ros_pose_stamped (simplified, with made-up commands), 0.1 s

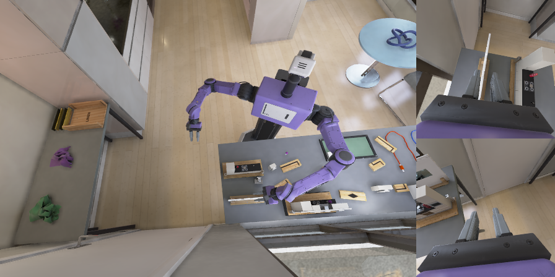R 489 -443 258, 63 23 -75, 34 -94 -1, 33. L 668 64 240, 32 -56 -76, -87 -50 0, 25. Base. Camera 814 -71 1347, -31 -24 -92, -43 90 -9
right_pose: {position: {x: 0.4889, y: -0.4431, z: 0.2581}, orientation: {x: -0.920, y: -0.160, z: -0.351, w: 0.064}}
right_gripper: {position: 0.0332}
left_pose: {position: {x: 0.6679, y: 0.0643, z: 0.2401}, orientation: {x: 0.813, y: -0.468, z: 0.299, w: 0.173}}
left_gripper: {position: 0.0255}
base: {forward: 0.0000, left: 0.0000, turn_left: 0.000}

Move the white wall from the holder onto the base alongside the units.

right_pose: {position: {x: 0.4889, y: -0.4434, z: 0.2580}, orientation: {x: -0.920, y: -0.160, z: -0.351, w: 0.065}}
left_pose: {position: {x: 0.6722, y: 0.0599, z: 0.2309}, orientation: {x: 0.813, y: -0.466, z: 0.301, w: 0.178}}
